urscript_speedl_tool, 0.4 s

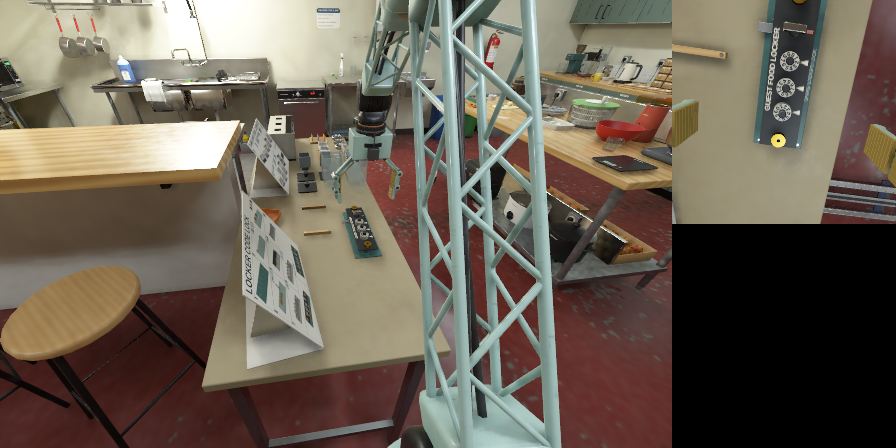R 103 496 831, 0 100 0, 99 0 15, 175. Base. Head -31 36. Camera 680, 0 59 81, 100 0 0

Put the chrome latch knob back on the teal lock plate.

halt
